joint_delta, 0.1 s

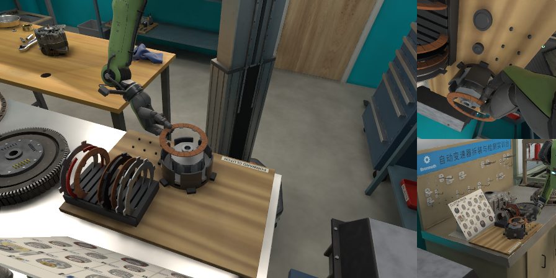R joints -57 43 57 61 -152, 78 -464 128, 93 37 5, 4 4 -100, 0, tips 15 41 124, 24 54 125, 7 54 125, -11 43 56. Torso joints 896. Base. Camera 606 -745 617, -58 48 -66, 59 81 7

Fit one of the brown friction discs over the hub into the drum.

R508492488504481500t501520492i497490495m499490495r500500500 B500500500
